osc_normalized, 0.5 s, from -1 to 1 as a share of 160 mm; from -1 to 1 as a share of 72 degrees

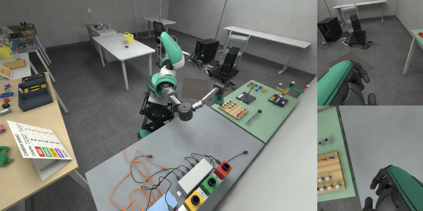R 517 -164 1038, 26 80 -54, 16 -59 -79, 9, tips 17 30 106, 17 65 108, 6 44 74, -10 40 66, -21 39 60. L 440 470 991, 44 -20 -88, -42 -91 -1, 14, tips 17 -27 107, 17 -68 108, 6 -43 74, -10 -40 66, -21 -39 59. Base. Camera 99 -1097 1748, -8 73 -68, 99 14 2

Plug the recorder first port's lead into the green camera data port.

[0.215, -0.336, -0.079, -0.103, -0.039, 0.024, 0.64, 0.000, -0.034, 0.006, 0.001, 0.026, 0.005, 0.000, 0.000, 0.000, 0.000, 0.000, 0.000, 0.000, 0.000, 0.000, 0.000, 0.000, 0.000, 0.000, 0.000, 0.000, 0.72, 0.000, 0.000, 0.000, 0.000, 0.000, 0.000, 0.000, 0.000, 0.000, 0.000, 0.000, 0.000, 0.000, 0.000, 0.000, 0.000, 0.000, 0.000]
